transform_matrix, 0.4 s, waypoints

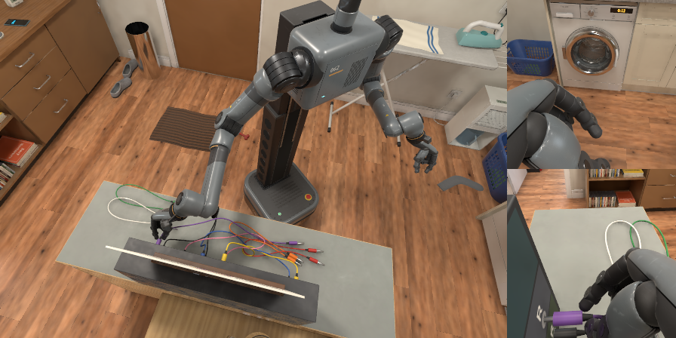R 184 -767 111, 38 -40 -84, -90 -38 -22, 0, tips 9 41 121, 25 61 126, 6 44 69, -13 41 61. L 482 239 167, 48 -30 -83, -35 -93 14, 12, tips 17 -27 123, 25 -66 125, 6 -44 75, -13 -40 67. Base. Camera 592 -685 1076, -43 31 -85, 53 85 5
right matrix: 0.231 -0.897 0.376 0.184 -0.833 -0.382 -0.400 -0.767 0.502 -0.221 -0.836 0.111; gripper: 0.000; thumb: 0.009 0.041 0.121; index: 0.025 0.061 0.126; middle: 0.006 0.044 0.069; ring: -0.013 0.041 0.061
left matrix: 0.808 -0.347 0.476 0.482 -0.219 -0.927 -0.303 0.239 0.547 0.141 -0.825 0.167; gripper: 0.012; thumb: 0.017 -0.027 0.123; index: 0.025 -0.066 0.125; middle: 0.006 -0.044 0.075; ring: -0.013 -0.040 0.067
base: 0.000 0.000 0.000

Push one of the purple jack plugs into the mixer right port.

right matrix: 0.231 -0.897 0.377 0.180 -0.834 -0.382 -0.398 -0.765 0.501 -0.223 -0.836 0.108; gripper: 0.006; thumb: 0.017 0.031 0.123; index: 0.025 0.063 0.125; middle: 0.006 0.044 0.075; ring: -0.013 0.040 0.066
left matrix: 0.808 -0.347 0.476 0.483 -0.219 -0.927 -0.304 0.238 0.547 0.141 -0.825 0.167; thumb: 0.017 -0.026 0.123; middle: 0.006 -0.044 0.074
base: 0.000 0.000 -0.001
